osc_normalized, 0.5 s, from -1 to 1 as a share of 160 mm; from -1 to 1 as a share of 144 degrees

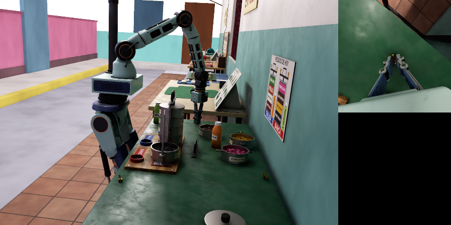R 443 201 26, -1 0 -100, 63 78 -1, 14. Base. Camera 496 -1684 548, -12 96 -25, 99 14 5

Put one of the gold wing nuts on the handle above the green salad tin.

[-0.022, -0.071, 0.314, 0.000, -0.001, -0.012, 1.00, 0.000, 0.000, 0.000]
